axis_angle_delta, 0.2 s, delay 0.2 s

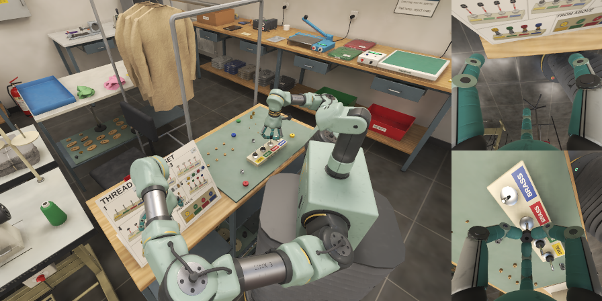R 251 -460 888, 0 0 -100, 0 100 0, 17, tips 0 -17 132, 14 8 132, -14 8 132. L 505 214 1006, 0 0 -100, -9 -100 0, 142, tips 0 82 147, 71 -41 147, -71 -41 147. Base. Camera 200 547 1664, 22 -72 -66, -96 -27 -3

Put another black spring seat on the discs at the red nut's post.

right position: 0.0 0.0 -0.5; gripper: 0.2; thumb: 0.0 0.2 -0.2; index: -0.5 -0.2 -0.2; middle: 0.5 -0.2 -0.2
left position: 0.0 0.0 0.0
base: 0.0 0.0 0.0
